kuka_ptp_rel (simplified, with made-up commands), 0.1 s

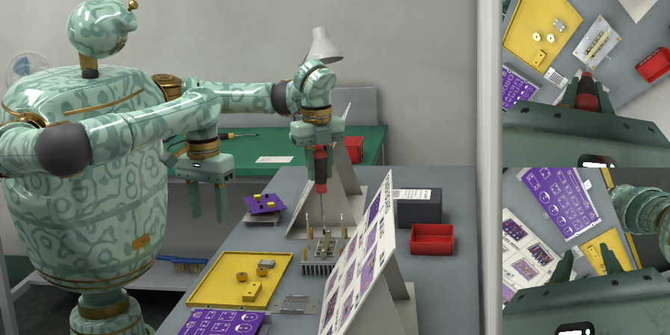R joints 108 28 -92 110 -115 110 -44, 418 -83 245, -1 0 -100, -100 1 1, 50. L joints 88 39 -66 95 139 -141 -115, 507 218 244, -1 1 -100, 68 74 0, 29. Torso joints 334. Base. Camera 1280 -1210 754, -53 80 -29, 84 53 -8

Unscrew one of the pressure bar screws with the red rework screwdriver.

R: PTP_REL {A1 0.01, A2 0.01, A3 0.01, A4 0.05, A5 0.00, A6 0.00, A7 0.03}
L: PTP_REL {A1 -0.77, A2 0.05, A3 0.25, A4 0.35, A5 -0.80, A6 0.37, A7 -0.20}
L: GRIP(19.4)
